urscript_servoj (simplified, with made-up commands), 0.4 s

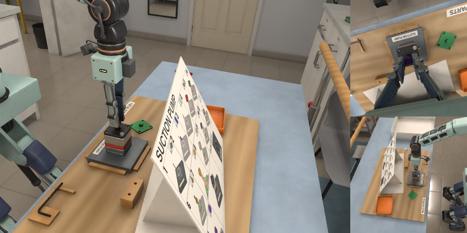R joints -1 17 -3 107 2 56 -3, 478 -6 145, 0 2 -100, 0 100 2, 21. Torso joints 280. Base. Camera 778 -587 569, -20 82 -54, 96 27 6
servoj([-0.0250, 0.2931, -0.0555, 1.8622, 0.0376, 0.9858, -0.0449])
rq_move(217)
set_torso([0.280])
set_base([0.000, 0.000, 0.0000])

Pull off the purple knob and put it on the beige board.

servoj([-0.0843, 0.2276, -0.0328, 1.8869, 0.0265, 1.0259, 0.0428])
rq_move(237)
